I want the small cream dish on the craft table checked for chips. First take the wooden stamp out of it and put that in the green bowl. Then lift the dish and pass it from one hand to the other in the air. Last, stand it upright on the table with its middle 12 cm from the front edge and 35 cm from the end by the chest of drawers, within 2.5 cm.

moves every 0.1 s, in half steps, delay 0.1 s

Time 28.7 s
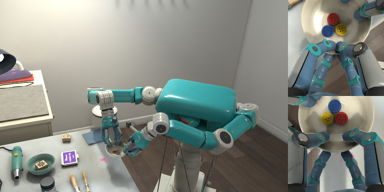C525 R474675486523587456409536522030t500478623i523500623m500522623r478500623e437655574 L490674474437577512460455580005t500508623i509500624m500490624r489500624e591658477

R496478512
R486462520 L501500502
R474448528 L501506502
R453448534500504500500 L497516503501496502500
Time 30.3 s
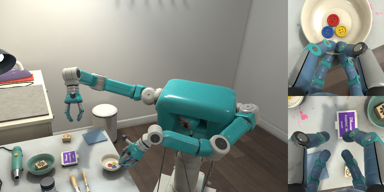C525 R425656504514587452416536540030t500478623i522500623m500522623r478500623e439641592 L484694476433574498446453569005t500508623i509500624m500490624r489500624e590669479

hold
hold
L500498500
L501502502
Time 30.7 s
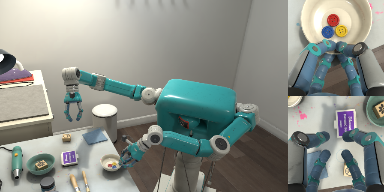C525 R425656504514587452416536540030t500478623i522500623m500522623r478500623e439641592 L484694476433574498446453569005t500508623i509500624m500490624r489500624e590669479

L503506501
L503506501
L503506501
L501506502
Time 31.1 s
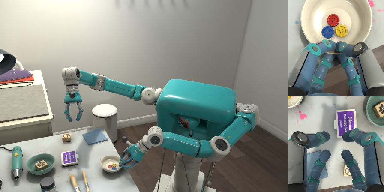C525 R425656504514587452416536540030t500478623i522500623m500522623r478500623e439641592 L484696476433574498446453569005t500508623i509500624m500490624r489500624e591670479

L501506502
L501508502
L501508502
L500494500
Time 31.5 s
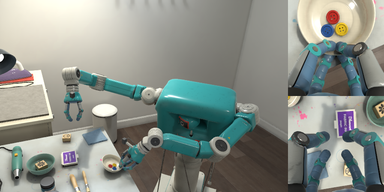C525 R425656504514587452416536540030t500478623i522500623m500522623r478500623e439641592 L484698476433574498446453569004t500508623i508500624m500490624r489500624e591671479

hold
hold
L501496502
hold
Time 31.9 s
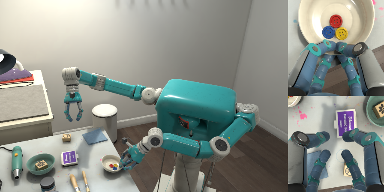C525 R425656504514587452416536540030t500478623i522500623m500522623r478500623e439641592 L484697476433574498446453569005t500508623i508500624m500490624r489500624e591671479

hold
Lt500498499i495500498m500505498r505500498
Lt500499500i499500500m500501500r501500500
Lt500502500i501500500m500498500r498500500
Lt500503500i503500500m500497500r497500500
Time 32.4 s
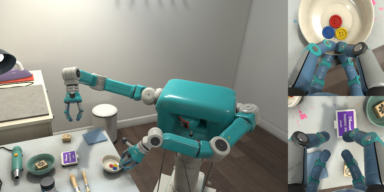C525 R425656504514587452416536540030t500478623i522500623m500522623r478500623e439641592 L484696476433574498446453569006t500508623i509500624m500489625r488500625e591671479

Lt500504499i504500499m500496499r496500499
Lt500509500i510500499m500492499r493500499
Lt500514500i514500499m500490499r491500499
Lt500514500i510500500m500492500
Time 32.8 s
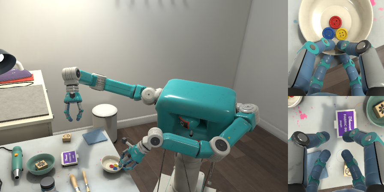C525 R425656504514587452416536540030t500478623i522500623m500522623r478500623e439641592 L484696476433574498446453569017t500515623i514500623m500484623r484500624e591671479

Lt500511499r496500500
Lt500501500i501500500m500498500
L503496501499500504500t500497501
L503496501500500513500
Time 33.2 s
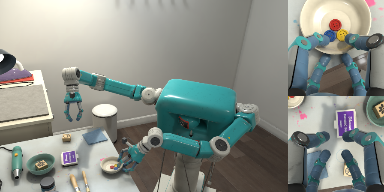C525 R425656504514587452416536540030t500478623i522500623m500522623r478500623e439641592 L484696476433574498446453569034t500526623i522500623m500478623r478500623e592671478

L504496501499500522500t500497500
L505494502499500528500
L505492502499500532500
L506494504500500534500
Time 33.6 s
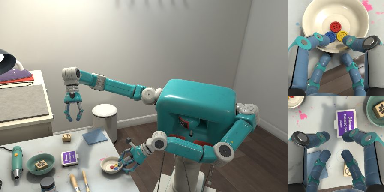C525 R425656504514587452416536540030t500478623i522500623m500522623r478500623e439641592 L485696476421561498455444569031t500522623i522500623m500478623r478500623e599680475

L506494504498500537500
L505494502498500537500
L505494502500500534500
L503494503499500528500
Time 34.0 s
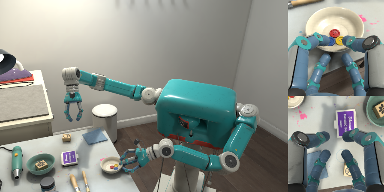C525 R425656504514587452416536540030t500478623i522500623m500522623r478500623e439641592 L486694476407538497471435570031t500522623i522500623m500478623r478500623e606692476

L499494503498500518500
L490496502499500509500
L481498500
L475496501
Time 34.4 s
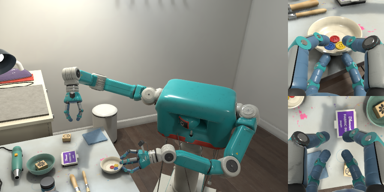C525 R425656504514587452416536540030t500478623i522500623m500522623r478500623e439641592 L485694476404527497479432570031t500522623i522500623m500478623r478500623e607695478

L472496499
L470496500
L468498501
L467496501
